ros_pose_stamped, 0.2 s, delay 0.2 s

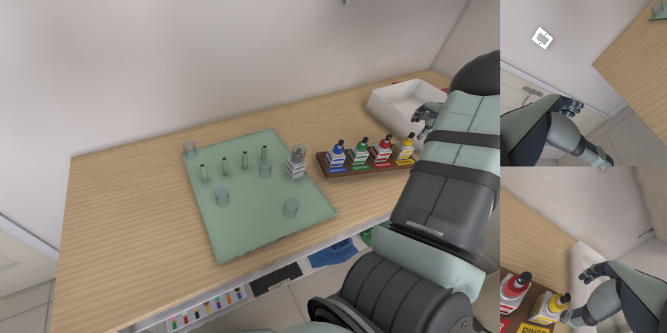R 309 -770 152, 13 -8 -99, 69 -70 15, 56, tips 12 4 105, 20 71 105, 5 74 105, -8 33 56. L 457 325 204, 0 0 -100, -100 0 0, 81, tips 13 10 103, 18 -89 104, 3 -89 105, -11 -90 102. Base. Head -33 48. Camera 119 -45 599, 56 -36 -75, -54 -84 0
right_pose: {position: {x: 0.3090, y: -0.7696, z: 0.1521}, orientation: {x: 0.922, y: 0.379, z: 0.046, w: 0.063}}
right_gripper: {position: 0.0562}
right_thumb: {thumb_x: 0.0125, thumb_y: 0.0038, thumb_z: 0.1045}
right_index: {index_x: 0.0198, index_y: 0.0710, index_z: 0.1054}
right_middle: {middle_x: 0.0054, middle_y: 0.0741, middle_z: 0.1053}
right_ring: {ring_x: -0.0080, ring_y: 0.0333, ring_z: 0.0560}
left_pose: {position: {x: 0.4572, y: 0.3252, z: 0.2038}, orientation: {x: 0.707, y: -0.707, z: -0.001, w: 0.000}}
left_gripper: {position: 0.0806}
left_thumb: {thumb_x: 0.0126, thumb_y: 0.0103, thumb_z: 0.1033}
left_index: {index_x: 0.0177, index_y: -0.0890, index_z: 0.1043}
left_middle: {middle_x: 0.0034, middle_y: -0.0895, middle_z: 0.1053}
left_ring: {ring_x: -0.0106, ring_y: -0.0901, ring_z: 0.1021}
base: {forward: 0.0000, left: 0.0000, turn_left: 0.000}
head: {pan: -0.574, tilt: 0.845}

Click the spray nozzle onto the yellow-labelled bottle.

right_pose: {position: {x: 0.3102, y: -0.7691, z: 0.1465}, orientation: {x: 0.925, y: 0.380, z: 0.003, w: 0.007}}
right_gripper: {position: 0.0280}
right_thumb: {thumb_x: 0.0126, thumb_y: 0.0212, thumb_z: 0.1046}
right_index: {index_x: 0.0198, index_y: 0.0591, index_z: 0.1055}
right_middle: {middle_x: 0.0054, middle_y: 0.0624, middle_z: 0.1054}
right_ring: {ring_x: -0.0079, ring_y: 0.0333, ring_z: 0.0559}
left_pose: {position: {x: 0.4570, y: 0.3253, z: 0.2038}, orientation: {x: 0.707, y: -0.707, z: -0.001, w: 0.001}}
base: {forward: -0.0001, left: 0.0001, turn_left: 0.000}
